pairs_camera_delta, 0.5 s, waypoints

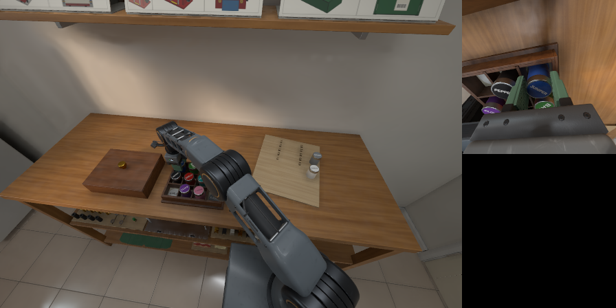R -231 45 785, 0 66 75, 13 -74 65, 40. Base. Camera 1569, 0 -66 -75

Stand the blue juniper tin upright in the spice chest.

position x=+0 y=+3 z=+4 rotation rx=+0.0 ry=+0.3 rz=+0.4 grip=+15 | base forward=+0 left=+0 turn_left=+0.0
